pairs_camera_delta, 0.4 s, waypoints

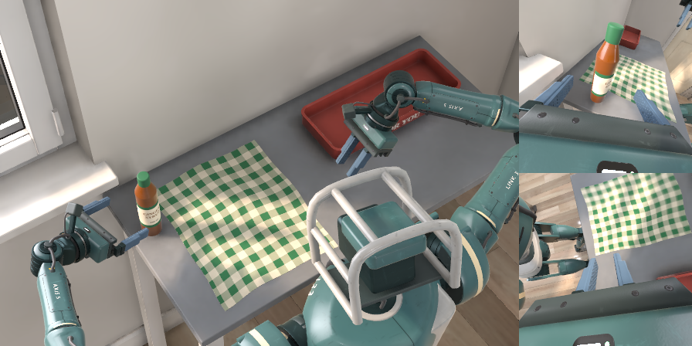R 189 -17 1851, -45 73 51, -52 -68 52, 30. L -293 97 1861, 62 -36 70, 75 54 -39, 110. Base. Camera 1686, 1 -59 -80

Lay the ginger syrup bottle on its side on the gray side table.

R: position x=+0 y=+0 z=+0 rotation rx=+0.0 ry=+0.0 rz=+0.0 | L: position x=+25 y=-16 z=+36 rotation rx=+0.0 ry=-0.1 rz=-0.2 grip=-21 | base forward=+0 left=+0 turn_left=+0.0
